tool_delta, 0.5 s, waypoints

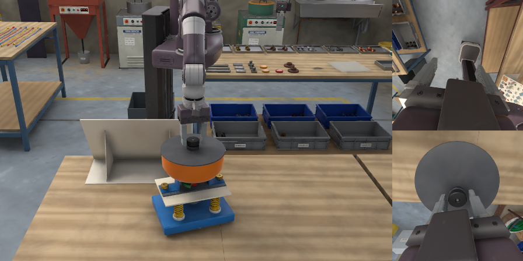R 0 618 1164, 0 100 1, 97 0 26, 53. L 427 433 2057, 0 100 0, -22 0 -97, 94. Base. Camera 914, 1 45 89, 100 -2 0

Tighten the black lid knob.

R507502470500500501540 L500500500500500500500 B500500500
